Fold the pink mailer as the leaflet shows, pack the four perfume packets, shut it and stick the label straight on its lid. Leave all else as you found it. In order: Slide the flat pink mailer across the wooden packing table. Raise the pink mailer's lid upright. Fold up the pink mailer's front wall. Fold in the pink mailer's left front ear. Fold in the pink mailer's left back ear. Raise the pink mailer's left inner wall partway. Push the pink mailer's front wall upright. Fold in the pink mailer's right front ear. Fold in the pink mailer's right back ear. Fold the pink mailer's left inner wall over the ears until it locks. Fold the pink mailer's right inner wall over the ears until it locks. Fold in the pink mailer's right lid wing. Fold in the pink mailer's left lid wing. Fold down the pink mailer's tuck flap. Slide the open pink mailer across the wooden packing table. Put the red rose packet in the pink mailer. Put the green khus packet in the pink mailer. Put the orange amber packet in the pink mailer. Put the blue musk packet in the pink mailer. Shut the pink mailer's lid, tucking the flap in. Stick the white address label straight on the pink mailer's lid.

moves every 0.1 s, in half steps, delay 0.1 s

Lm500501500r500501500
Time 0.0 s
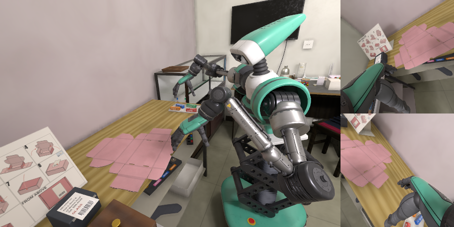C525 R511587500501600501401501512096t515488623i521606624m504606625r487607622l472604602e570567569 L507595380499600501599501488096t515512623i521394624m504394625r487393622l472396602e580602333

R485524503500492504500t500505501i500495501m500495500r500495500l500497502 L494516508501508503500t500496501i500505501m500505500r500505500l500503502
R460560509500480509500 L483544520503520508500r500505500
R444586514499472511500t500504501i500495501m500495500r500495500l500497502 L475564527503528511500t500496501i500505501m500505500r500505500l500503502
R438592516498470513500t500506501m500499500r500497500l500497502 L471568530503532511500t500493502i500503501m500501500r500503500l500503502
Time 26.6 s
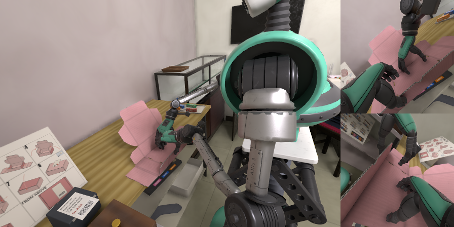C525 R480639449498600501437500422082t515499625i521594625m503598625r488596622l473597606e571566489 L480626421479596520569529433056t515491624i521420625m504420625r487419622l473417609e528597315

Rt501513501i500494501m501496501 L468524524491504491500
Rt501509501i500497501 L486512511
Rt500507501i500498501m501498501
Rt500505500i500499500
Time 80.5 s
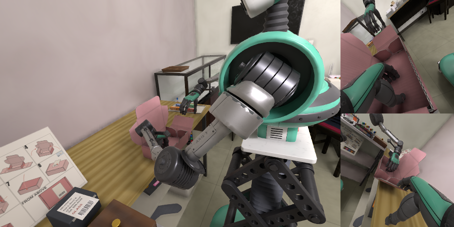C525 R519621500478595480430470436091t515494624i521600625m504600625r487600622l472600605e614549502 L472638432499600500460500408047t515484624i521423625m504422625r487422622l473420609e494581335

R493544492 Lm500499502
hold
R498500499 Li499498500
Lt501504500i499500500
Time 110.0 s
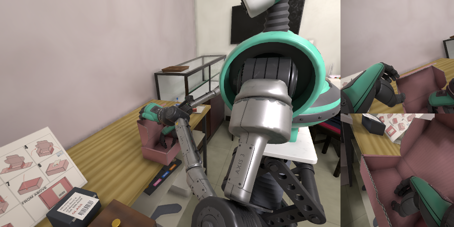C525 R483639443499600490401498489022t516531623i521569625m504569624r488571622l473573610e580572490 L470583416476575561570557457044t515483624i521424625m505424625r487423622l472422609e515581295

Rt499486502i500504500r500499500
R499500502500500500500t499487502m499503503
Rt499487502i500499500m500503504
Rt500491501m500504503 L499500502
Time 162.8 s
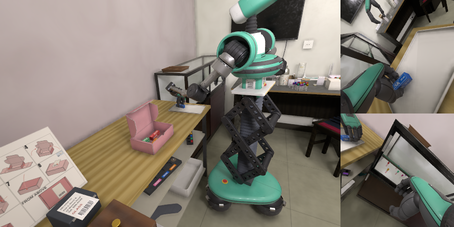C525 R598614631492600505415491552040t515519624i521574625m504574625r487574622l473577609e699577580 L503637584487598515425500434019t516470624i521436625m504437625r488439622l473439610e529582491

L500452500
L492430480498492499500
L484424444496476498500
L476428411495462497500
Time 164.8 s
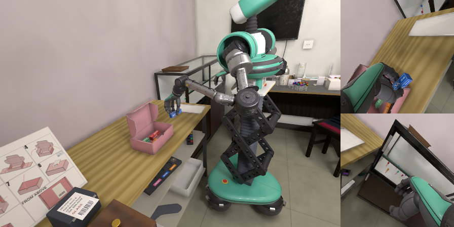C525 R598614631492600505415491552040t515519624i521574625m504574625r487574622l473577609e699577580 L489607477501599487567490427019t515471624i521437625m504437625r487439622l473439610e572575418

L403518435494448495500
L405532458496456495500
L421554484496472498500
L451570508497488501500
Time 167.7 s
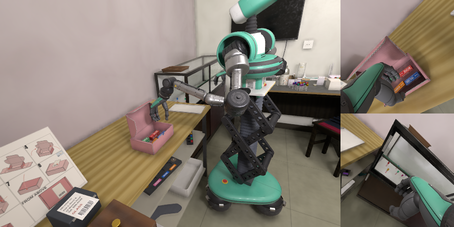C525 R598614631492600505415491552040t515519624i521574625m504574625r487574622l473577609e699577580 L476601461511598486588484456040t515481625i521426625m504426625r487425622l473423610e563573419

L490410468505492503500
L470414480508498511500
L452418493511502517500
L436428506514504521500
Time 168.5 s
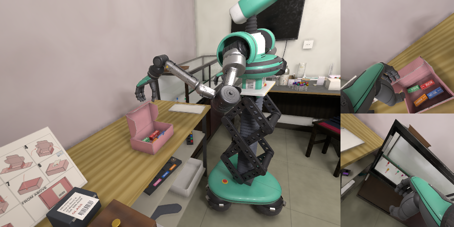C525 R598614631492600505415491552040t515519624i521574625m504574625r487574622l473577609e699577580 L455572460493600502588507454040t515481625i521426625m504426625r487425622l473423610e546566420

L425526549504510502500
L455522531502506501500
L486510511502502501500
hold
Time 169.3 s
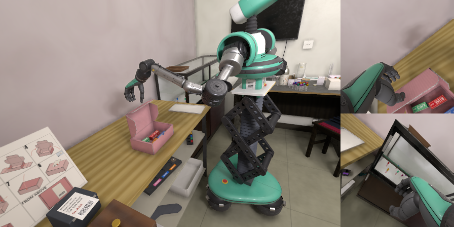C525 R598614631492600505415491552040t515519624i521574625m504574625r487574622l473577609e699577580 L443575467492600505585510449040t515481625i521426625m504426625r487425622l473423610e539561422

L499502502
hold
hold
hold
L503528499e509502496
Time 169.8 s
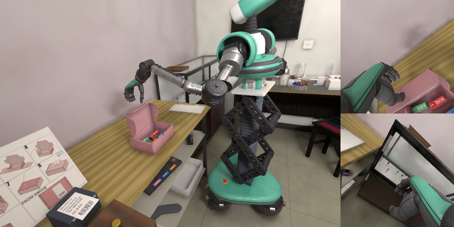C525 R598614631492600505415491552040t515519624i521574625m504574625r487574622l473577609e699577580 L443576468492600505585510449040t515481625i521426625m504426625r487425622l473423610e539561422

L503556499497498496500e515510497
L503566499494498490500
L501558503491500482500
L497546505486500475500t500499499
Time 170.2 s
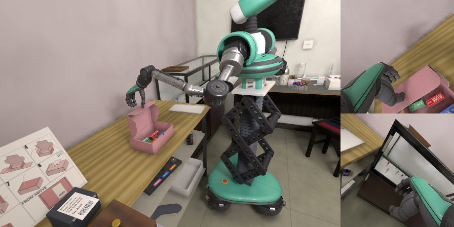C525 R598614631492600505415491552040t515519624i521574625m504574625r487574622l473577609e699577580 L444586467497600502586504449040t515481625i521426625m504426625r487425622l473423610e539561422

L496536507483500471500
L498532504482500473500
L507532499485500477500
L523528489497500496500
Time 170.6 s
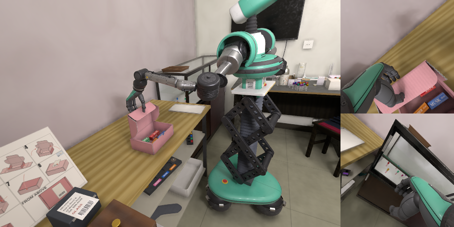C525 R598614631492600505415491552040t515519624i521574625m504574625r487574622l473577609e699577580 L444594468517598490584480450041t514481624i521426625m504426625r487425622l473423610e530550423

L538522479511500517500
L548522468519500530500t501498501
L546522467519498532500i500501500r500504500l500503500
L542528470519498532500t501493500i500504500m500502500r500506500l500506500
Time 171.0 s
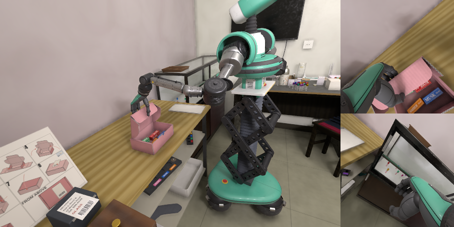C525 R598614631492600505415491552040t515519624i521574625m504574625r487574622l473577609e699577580 L452599464505600498586494449042t515482624i521425625m504425625r487425622l473423610e548567420

L539532473519500532500t500493499
L536536473519500532500t500492499i500505500m500503500r500501500
L535540475519500532500r500501500
L532544478519500530500t500494499i499503500e594538523
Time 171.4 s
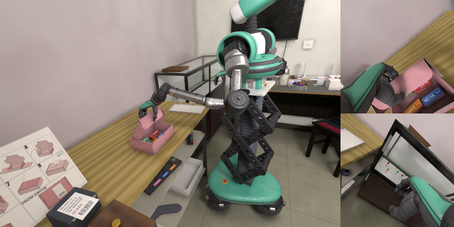C525 R598614631492600505415491552040t515519624i521574625m504574625r487574622l473577609e699577580 L459605460481597512584522450039t515481625i521427626m504427625r487429622l473429610e570580423

L526546480519500530500t499496499m500501500e582530528
L523546482519500532500t499498499i500501499
L517546484519498530500
L511534488512498520500t500498500i500501500m500499500
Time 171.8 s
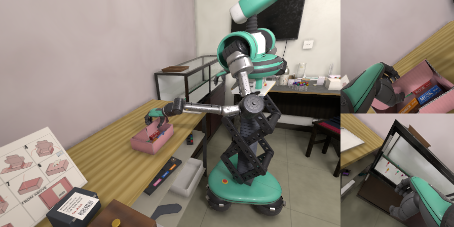C525 R598614631492600505415491552040t515519624i521574625m504574625r487574622l473577609e699577580 L464613458459588525575548455040t515482624i521427625m504427625r487429622l473429610e585587431

hold
Lt500494499i500502500m500501500
L497502496498498499500t500492499
Lt500493499
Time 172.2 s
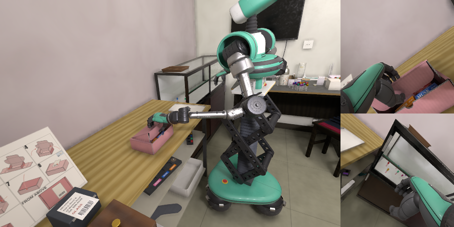C525 R598614631492600505415491552040t515519624i521574625m504574625r487574622l473577609e699577580 L465616457454584528573554457042t515483624i521426625m504426625r487429622l473429610e587588433

hold
L498500495t500495500r500501500
L505502491494498490500t500498500i500501500m500501500
L509504487486498479500t500501500i500499500m500499500r500499500
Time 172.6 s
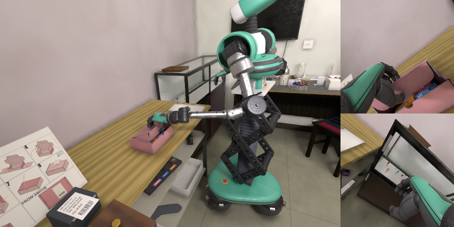C525 R598614631492600505415491552040t515519624i521574625m504574625r487574622l473577609e699577580 L465616457455585527573553457042t514483625i521426625m504426625r487429622l473429610e587587432

L512506486482500473500t500501500i500499500m500499500r500499500l500498500
L511508488483500471500t500501500i500499500m500499500r500498500l500497500
L510508489482498473500t500501500i500499500m500500499r500498500l500497500
L512510490483498476500t500503500i500496500m500497500r500494500l500494500
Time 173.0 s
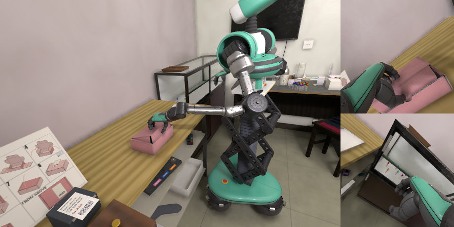C525 R598614631492600505415491552040t515519624i521574625m504574625r487574622l473577609e699577580 L468618454472595517582532452049t514486625i521423625m504421626r487426622l473427610e583581425

L513512493487500478500t500508500i500489500m500491500r500487499l500484500
L515514492489500481500t501513500i500482499m500485499r500482499l500482498
L515514492490500484500t501513500i500485500m500482499r500483499l500485496
L513512491491500487500i500492500m500484499
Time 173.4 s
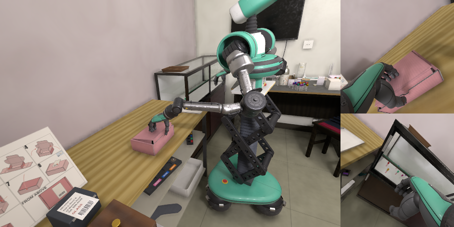C525 R598614631492600505415491552040t515519624i521574625m504574625r487574622l473577609e699577580 L471621452487599508586515451073t515496625i521408625m504409625r487410622l473409609e580578421

L510514494494500490500m500490499l499495498
L509516496496500494500i500501500
L506516496m500499500
L503512499i500503501m500502501
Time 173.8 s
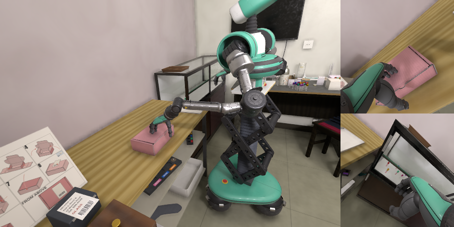C525 R598614631492600505415491552040t515519624i521574625m504574625r487574622l473577609e699577580 L474623451493600504586508450089t515503625i521402625m504395624r487403621l472403606e580578421

L500508500m500504501
Li500503500m500506501
Li500504500m500507501
L501506498m500509501
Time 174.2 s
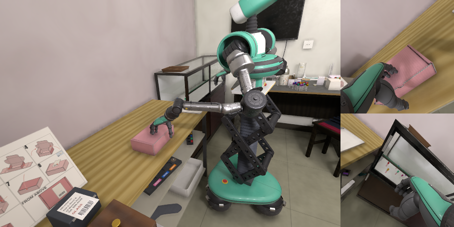C525 R598614631492600505415491552040t515519624i521574625m504574625r487574622l473577609e699577580 L474624451492600504586509450088t515503625i521403625m504396624r487403621l472403606e580578421

Lm500509502
Rt500498501i500504502m500497499 Lm501510502
Rt499489502i498514503m501484489r501490496l501495499 Lm501511502
Rt500478501i496523500m502471470r502473479l504476491 Lm501512501
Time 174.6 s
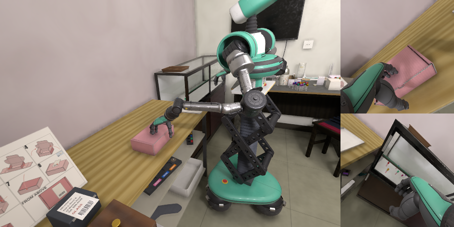C525 R598614631492600505415491552044t515515625i520581627m504568621r487571621l473575609e699577580 L474624451492600504586509450085t515503625i521406625m504399625r487403621l472403606e580578421

Rt500474498i495524497m502476460r502468459l506464473 Li500499500m500512501
Rt500481497i496516496m502488465r501479456l505472459 Li500498500m500512501
Rm501497484r501495469l502488463 Lm500512501
Rt500496499m500499494r500499489l500499479 Lm500512500
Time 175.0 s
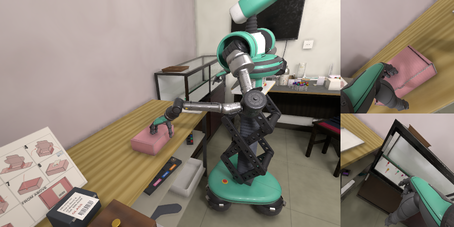C525 R598614631492600505415491552070t515489624i515605624m506543578r490540572l479538568e699577580 L474624451491600504586510450084t515503625i521405625m504402625r487403621l472403606e580578421

Rm500500496r501500498l500501493
Rr500500498l500501498 Lm500510500
Rr500500498
Rr500500498
hold
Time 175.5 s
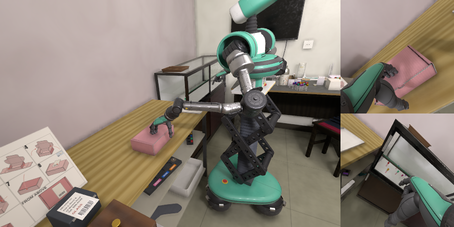C525 R598614631492600505415491552071t515488623i515605624m506543574r490540567l478539560e699577580 L474624451492600504586510450083t515503625i521404625m504406625r487403621l472403606e580578421

Rr500501499 Lm500507501
hold
hold
Lm500506502
hold
Lm500505501
hold
hold
Lm500504501
hold
hold
Lm500503501
hold
hold
hold
Lm500502500
hold
hold
hold
Lm500502501
hold
hold
Lm500501501
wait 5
Lm500501502
hold
hold
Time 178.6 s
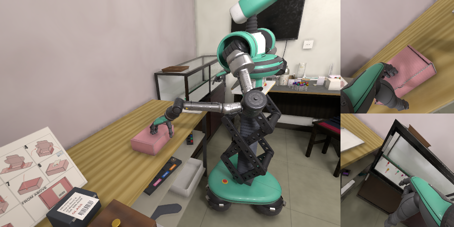C525 R598614631492600505415491552071t515488623i515605624m506543574r490540566l478539560e699577580 L474623451491600504586510450083t515503625i521404625m504405626r487403621l472403606e580578421

Lm500500501
hold
hold
hold
hold
hold
hold
Lm500499500
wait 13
Lm499500502
hold
hold
hold
Lm500499501
hold
hold
Lm500499500
hold
hold
Lm500499501
L500494504499502497500t500497500i500504500m500504501r500506500l500504502
L503458520499506497500t500496500i500505500m500505500
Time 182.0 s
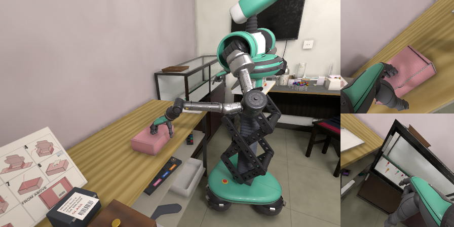C525 R598614631492600505415491552071t515488623i515605624m506543574r490540566l478539560e699577580 L474623451492600504586509450082t515502625i521405625m504404626r487405621l472404607e581578421

L508430547499510497500i500505500r500506500l500504502
L518434583501518498500t500497500i500505500m500505500r500506500l500504501
L527452610502524501500t500497500i500505500m500505500r500506500l500505501e473490491
L530460621502528501500t500497500i500505500m500505500r500506500l500505501e465492493
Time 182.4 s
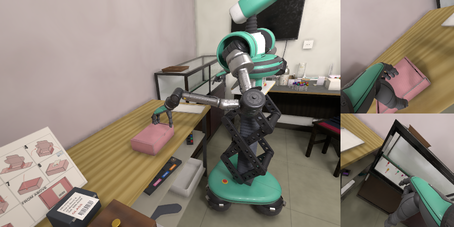C525 R598614631492600505415491552071t515488623i515605624m506543574r490540566l478539560e699577580 L478611467493600505579509440070t515497625i521413625m504412625r487413621l473413610e577575419

L530462621503528499500t500497500i500505500m500505500r500505500l500502500
L528460620503528499500t500497500i500505500m500505500r500505500l499499499
L529462618503526499500t500497500i500505500m500505500r500505500l499497498
L529460618502526501500t500496500i500505500m500505500r500505500l499496498
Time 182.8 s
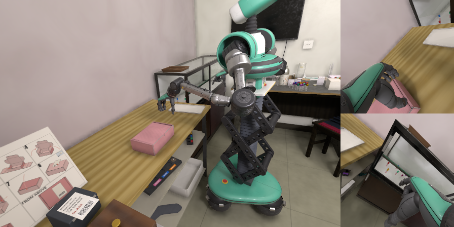C525 R598614631492600505415491552071t515488623i515605624m506543574r490540566l478539560e699577580 L484602493494600507565509425060t515494625i521419625m504418625r487420621l473418611e565574419

L530460621502528501500t500496500i500505500m500505500r500505500l499496498
L530460621504528500500t500496500i500505500m500505500r500505500l499492498
L528462620504528500500t500496500i500505500m500505500r500505500
L528462620504526500500t500495500i500505500m500505500r500504500
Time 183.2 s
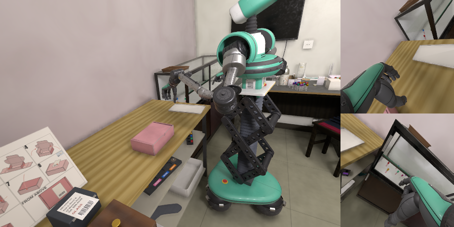C525 R598614631492600505415491552071t515488623i515605624m506543574r490540566l478539560e699577580 L490594519496599509548510413049t515489625i521425625m504424625r487426621l473412610e545569423

L527460619504526500500t500495500i500505500m500505500r500504500e402476560
L526460617504526500500t500495500i500505500m500505500r500504500e418500582
L526460617504526500500t500495500i500505500m500505500r500504500e435524601
L528460620504526500500t500495500i500505500m500505500r500504500e448532619
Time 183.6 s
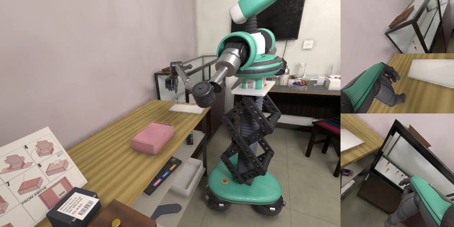C525 R598614631492600505415491552071t515488623i515605624m506543574r490540566l478539560e699577580 L495586544497599511531511406037t515483625i521432625m504431625r487431621l472410609e526568439

L529460623504528500500t500495500i500505500m500505500r500504500e456528630
L528458625504528500500t499495500i500505500m500505500r500504500
L527458622504526502500t499495500i500506500m500505500r500504500
L527458622504526502500t500494500i500506500m500505500r500504500
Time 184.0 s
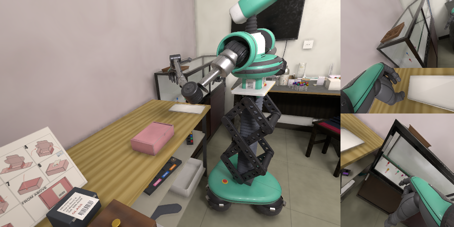C525 R598614631492600505415491552071t515488623i515605624m506543574r490540566l478539560e699577580 L501577570499599512512512401024t515477625i521438626m504437625r487436621l472410609e518572467

L526464608504524500500t500494500i500506500m500505500r500504500
L517478563503514499500t500494500i500506500m500505500r500504500
L505492521t500494500i500506500m500505500r500504500
Lt500494500i500506500m500505500r500504500
